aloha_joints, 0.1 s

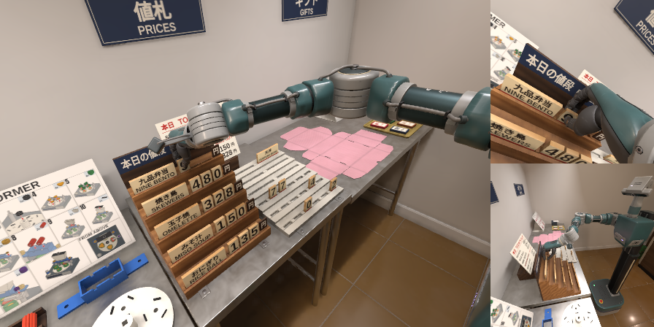R joints 91 8 -93 78 36 -72 83, 696 114 202, 34 2 -94, 94 -3 34, 7, tips 16 35 124, 24 57 126, 7 58 126, -10 43 56, -22 42 51. Torso joints 687. Base. Camera 152 292 519, 68 -49 -54, -63 -77 -9
[1.592, 0.143, -1.620, 1.366, 0.625, -1.262, 1.447, 0.08, 0.016, 0.035, 0.124, 0.024, 0.057, 0.126, 0.007, 0.058, 0.126, -0.010, 0.043, 0.056, -0.022, 0.042, 0.051, 0.687, 0.000, 0.000, 0.000]

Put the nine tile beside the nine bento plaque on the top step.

[1.592, 0.144, -1.621, 1.368, 0.623, -1.262, 1.448, 0.14, 0.016, 0.031, 0.124, 0.024, 0.061, 0.126, 0.007, 0.062, 0.126, -0.010, 0.043, 0.056, -0.022, 0.042, 0.051, 0.687, 0.000, 0.000, 0.000]
